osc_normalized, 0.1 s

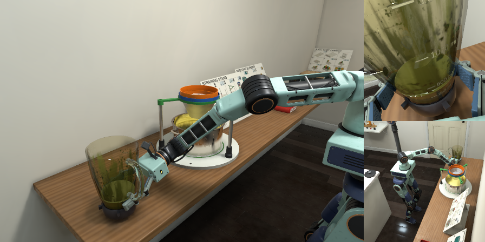R 564 597 49, 8 95 -31, 100 -8 -1, 111. Base. Camera -20 932 564, 62 -69 -37, -74 -67 0

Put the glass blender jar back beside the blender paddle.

[0.002, -0.006, 0.062, 0.000, 0.000, 0.000, -0.47, 0.000, 0.000, 0.000]
